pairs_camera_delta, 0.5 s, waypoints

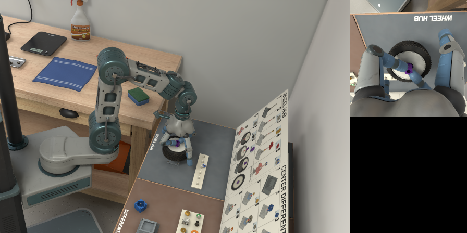R 6 119 1553, -12 77 63, 85 -24 46, 12, tips 0 -15 126, 99 0 155, 0 16 126, -100 0 155. Base. Camera 1143, 12 -77 -63

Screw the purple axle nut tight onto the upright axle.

position x=+0 y=+0 z=+0 rotation rx=-7.6 ry=+47.2 rz=+38.7 grip=-12 thumb thumb_x=+0 thumb_y=+4 thumb_z=-3 index index_x=-2 index_y=+0 index_z=+1 middle middle_x=+0 middle_y=-7 middle_z=-6 ring ring_x=+2 ring_y=+0 ring_z=+0 | base forward=+0 left=+0 turn_left=+0.0
